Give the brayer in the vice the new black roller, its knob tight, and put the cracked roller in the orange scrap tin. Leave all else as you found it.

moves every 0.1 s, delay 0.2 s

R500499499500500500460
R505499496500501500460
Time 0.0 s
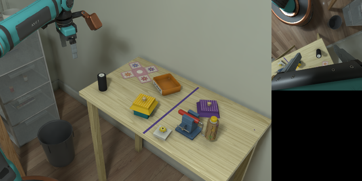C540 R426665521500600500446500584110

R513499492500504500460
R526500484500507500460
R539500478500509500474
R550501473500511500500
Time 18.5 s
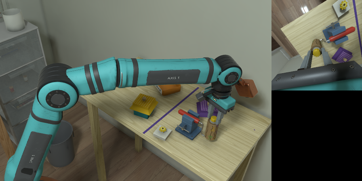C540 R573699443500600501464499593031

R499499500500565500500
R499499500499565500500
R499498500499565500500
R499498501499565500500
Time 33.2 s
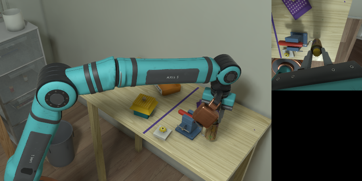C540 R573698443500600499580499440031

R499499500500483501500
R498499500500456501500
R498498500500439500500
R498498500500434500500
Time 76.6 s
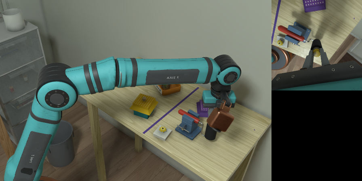C540 R573699443501600500597500475022

R499499500500542500500
R499499500500520500500
hold
R499499500500501500500
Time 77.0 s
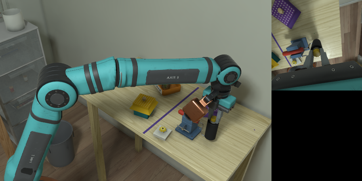C540 R573699443500600500568500427022

hold
hold
R499499500500498500510
R499499500500493500509
R499499500500474500500
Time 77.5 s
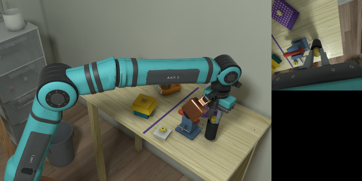C540 R573699443500600500568500426023

R498498500500454500500
R498497500500440500500
R498497500500435500500
R499498501500434500500
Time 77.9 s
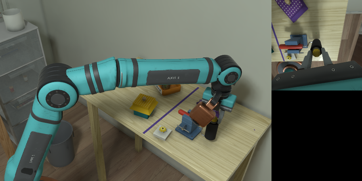C540 R573699442500600500597500475031

R499498501500434499500
R499498501500435499500
R498498500500435499500
R498499500500435500500
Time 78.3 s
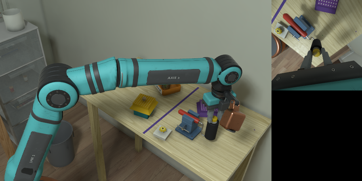C540 R573699443500600500589500546031

R498499500500434500500
R499498500500434500500
R499498500501434499500
R499498500501435500500
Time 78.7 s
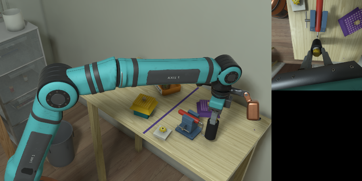C540 R573699443500600500516500599031

R498499500501435500500
R499499500500435500500
R499498500500434499500
R499498500500434500500
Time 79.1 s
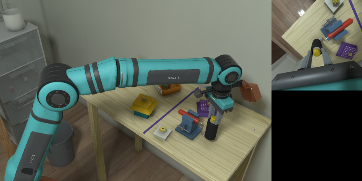C540 R573699443499600500446500584031

R498498500501435500500
R499499500501435500500
R499498500500435500500
R499498500500434500500
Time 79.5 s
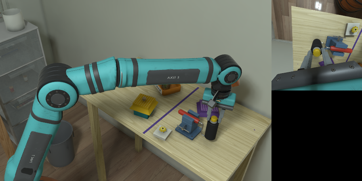C540 R573699443500600500402500518031

R498498501500434500500
R499499500500435500500
R499499500500435500500
R499499500500435500500
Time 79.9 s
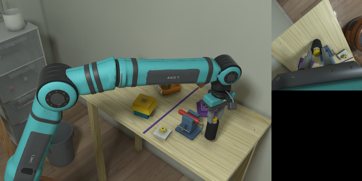C540 R573698443500600500421500439031

R499498501500438500500
R498498501500457500500
R498498501499482500483
R499499500499517500500
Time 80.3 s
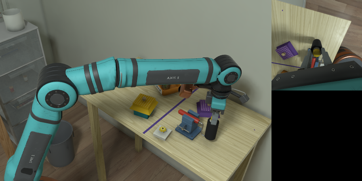C540 R573698443500600501483501401031

R499499500499545500500
R499499500500561500500
R499499500500566500500
R499499500500566500500
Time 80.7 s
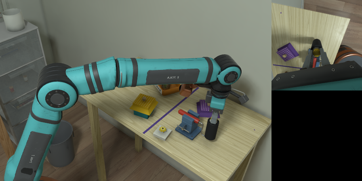C540 R573699443500600500446500416023

R499499500500566500500
R499499500500566500500
R499499500500566500500
R499499500500566500500
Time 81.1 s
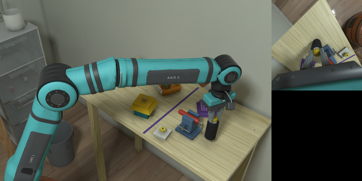C540 R573699443500600500400500494023

R499499500500565500500
R499499500500565500500
R499499500500566500500
R499499500500566500500
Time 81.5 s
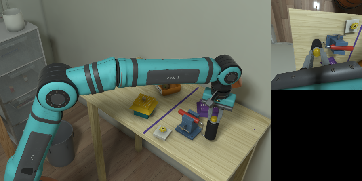C540 R573699443500600500421500562023

R499499500500566500500
R499499500500566500500
R499499500500566500500
R499499500500566500500
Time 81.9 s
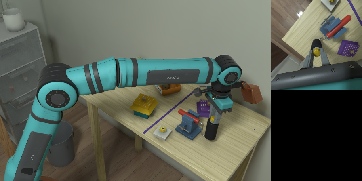C540 R573699443500600500504500600023

R499499500500566500500
R499499500500566500500
R499499500500566500500
R499499500500565500500
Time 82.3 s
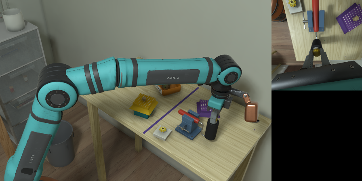C540 R573699443500600500570500572023

R499499500500565500500
R499499500500566500500
R499499500500566500500
R499499500500566500500
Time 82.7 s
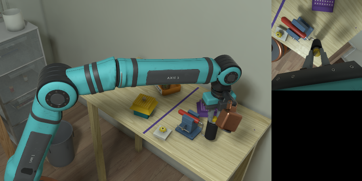C540 R573699443500600500600500497023

R499499500500562500500
R499499500500543500500
hold
hold
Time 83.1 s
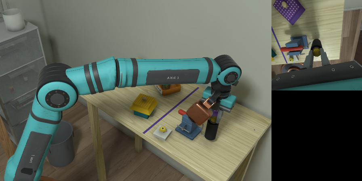C540 R573699443500600500571500430023

hold
hold
R499499500499499500510
R499499500499494500508
R499499500500474500500
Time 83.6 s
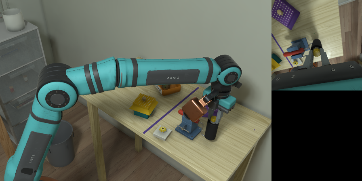C540 R573699443500600500568500427028

R498498500500453500500
R498498500500440500500
R499498501500436499500
R499498501500435499500
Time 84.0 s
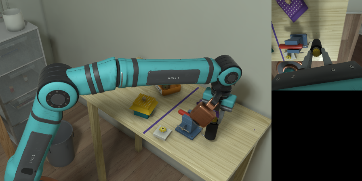C540 R573699442500600500594500466031

R499498501500434500500
R498498500500434500500
R499498500500435500500
R498498500501435499500
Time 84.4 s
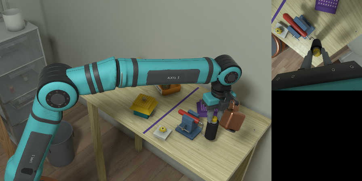C540 R573699443499600500589501546031

R498498500501435499500
R498499500500435499500
R499499500500435500500
R499499501500434500500
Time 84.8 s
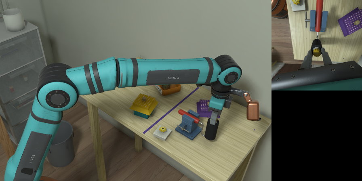C540 R573699443500600500526500597031

R499498500500434500500
R499498500501435500500
R498498500501435500500
R499499500501435500500
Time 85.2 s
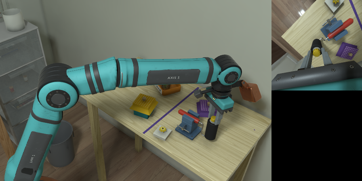C540 R573699443500600500446500584031

R499498500500435500500
R499498500500435500500
R499498500500435500500
R498499500501434500500
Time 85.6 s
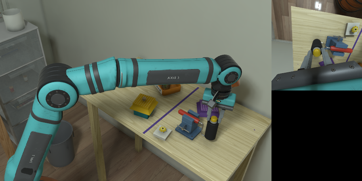C540 R573699443500600500402500518031

R499498500501434500500
R499499500500435500500
R499498501500435500500
R499499501500435500500
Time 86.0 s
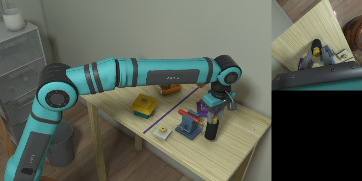C540 R573699442500600500420500439031

R499498500500438500500
R499499500499457500500
R498498500499483500484
R498498501500517500500
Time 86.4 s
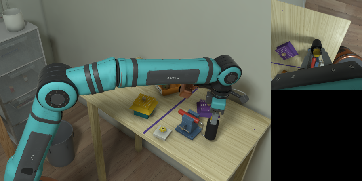C540 R573699442500600500483500402031

R498498500500545500500
R498498500500561500500
R498498500500566500500
R498499500500566500500
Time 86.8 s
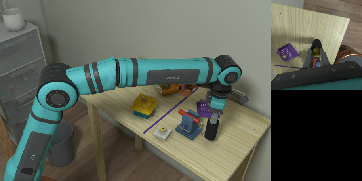C540 R573699443500600500445500416022

R499499500500566500500
R499499500500566500500
R499499501500566500500
R499499501500566499500
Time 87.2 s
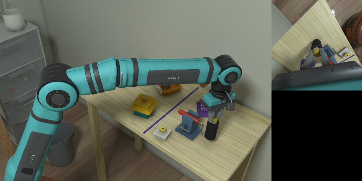C540 R573699442499600500400499495022

R499499501500566499500
R499499501500565500500
R499499500500565500500
R499499500500566500500
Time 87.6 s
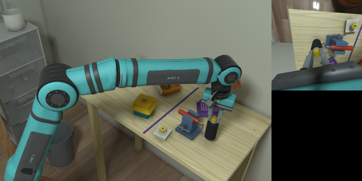C540 R573699443499600500422499563022

R499499500499566500500
R499499500499566500500
R499499500499566500500
R499499500500566500500
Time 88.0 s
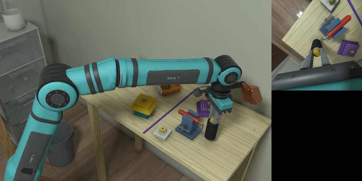C540 R573699443500600500494500600022

R499499500500566500500
R499499500499566500500
R499499500499566500500
R499499500500566500500
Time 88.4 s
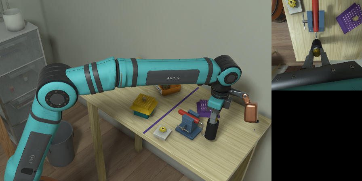C540 R573699443500600500570500571022

R499499500500566500500
R499499500500565500500
R499499500500565501500
R499499500500566501500
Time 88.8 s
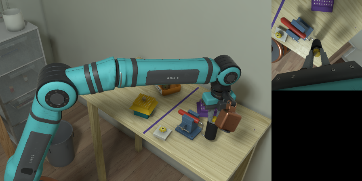C540 R573699443501600500600499496022

R499499500500562500500
R499499500500543500500
hold
hold
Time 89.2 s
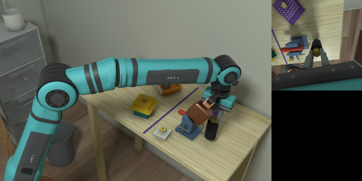C540 R573699443501600500571500429022

R499499500500501500500
hold
hold
R499499500500498500510
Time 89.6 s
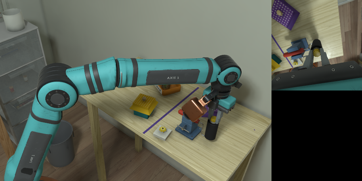C540 R573699443500600500567500426022

R499499500500493500509
R498499500500474500500
R498498500500454500500
R498497500500440500500
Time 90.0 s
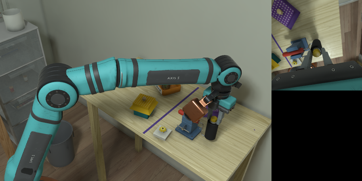C540 R573699443500600500575500434031

R499498500500435500500
R499498500500434500500
R499498500500434499500
R498498501500435499500
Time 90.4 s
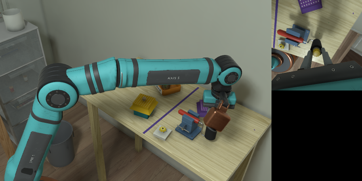C540 R573699442499600500600501506031

R498498501500435499500
R498498501500435500500
R499499500500434500500
R499499500500434500500
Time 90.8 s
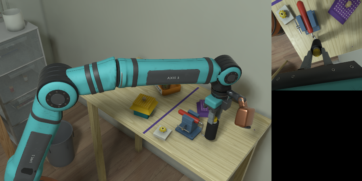C540 R573699443500600500563500578031

R499498500501434499500
R498498500501435499500
R498498500501435500500
R499499500500435500500
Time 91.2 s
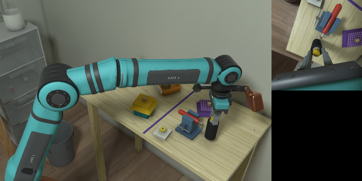C540 R573699443500600500475500597031

R499499500500434500500
R499498500500434500500
R498498500501435500500
R499498500501435500500
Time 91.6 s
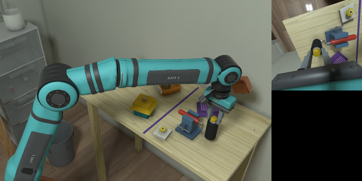C540 R573699443500600500417500555031

R499499500501435500500
R499498500500434500500
R499498500500434500500
R499498500500435500500
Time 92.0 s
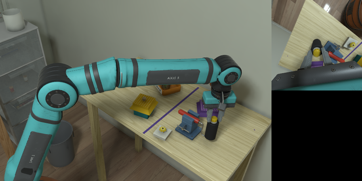C540 R573699443500600500403500476031

R499499500500435500500
R499499501500435500500
R498499501500438500500
R498498501500457500500
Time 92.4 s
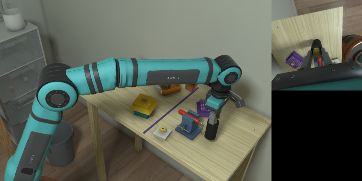C540 R573699442500600500452500412031

R498498500499482500481
R499498500499517500500
R499499500500544500500
R499499500500560500500
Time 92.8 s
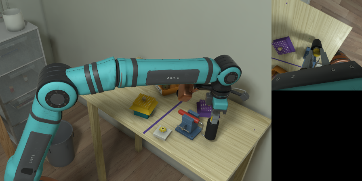C540 R573699443500600500480500402022

R499499500500565500500
R499499500500566500500
R499499500500565500500
R499499500500565500500
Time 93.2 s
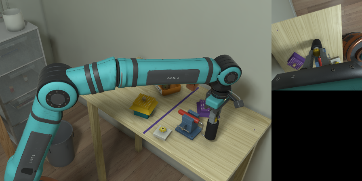C540 R573699443500600500417500445022

R499499500500565500500
R499499500500565500500
R499499500499565500500
R499499500499565500500
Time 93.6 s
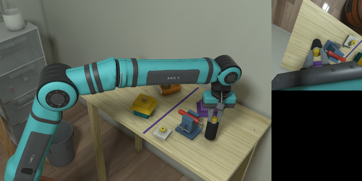C540 R573699443500600501403500523022

R499499500500566500500
R499499500500566500500
R499499500500565500500
R499499500500565500500
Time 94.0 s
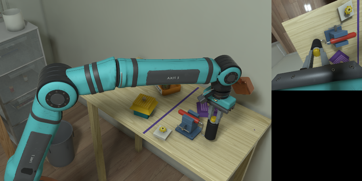C540 R573699443500600500452500588022

R499499500500563500500
R499499500500552500500
R499499500500539500500
R499499500500527500500
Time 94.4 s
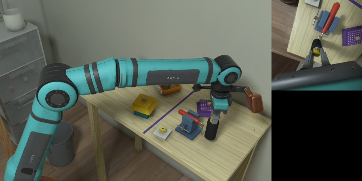C540 R573699443500600500527500596022

R499499500500521500500
R499499500500517500500
R499499500500516500500
R499499500500516499500
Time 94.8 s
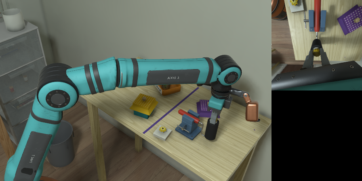C540 R573699443500600500556500583022

R499498500500499500500
hold
hold
hold
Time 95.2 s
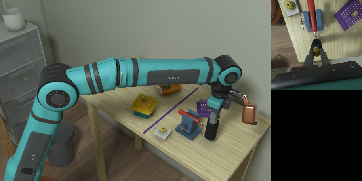C540 R573699442499600500558500582023

hold
R498498500500503500500
R498498500500507500500
R498498501500509500500
R498498501500510500500
